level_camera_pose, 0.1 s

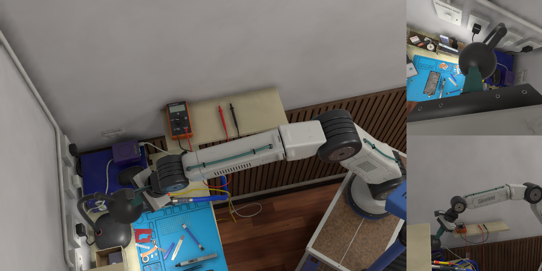R -256 1342 526, -56 83 -2, -56 -36 75, 0. Camera 2505, -4 87 48, 100 4 0
R436835382444583498444464575000

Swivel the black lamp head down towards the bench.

R435837382444583498444464575000
